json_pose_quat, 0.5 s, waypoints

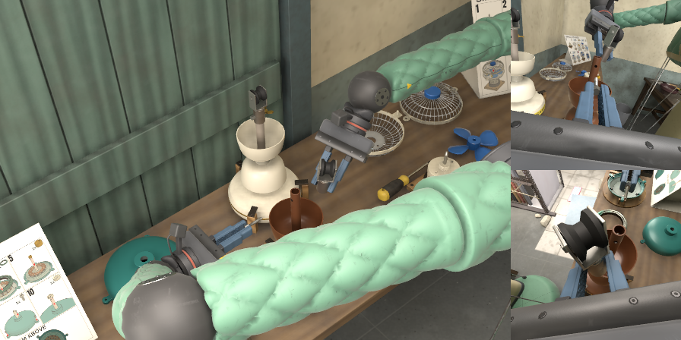R 497 335 320, -30 69 -66, 81 55 20, 26. L 481 530 301, 19 -98 0, -98 -19 0, 9. Camera -432 891 1440, 65 -28 -70, -45 -89 -6
{"right": {"position": [0.497, 0.335, 0.320], "rotation": [0.312, -0.391, -0.823, -0.269], "gripper": 0.026}, "left": {"position": [0.481, 0.530, 0.301], "rotation": [0.452, 0.545, -0.450, 0.544], "gripper": 0.009}}

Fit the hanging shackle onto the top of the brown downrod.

{"right": {"position": [0.496, 0.396, 0.348], "rotation": [0.311, -0.256, -0.888, -0.221], "gripper": 0.000}, "left": {"position": [0.481, 0.530, 0.302], "gripper": 0.000}}
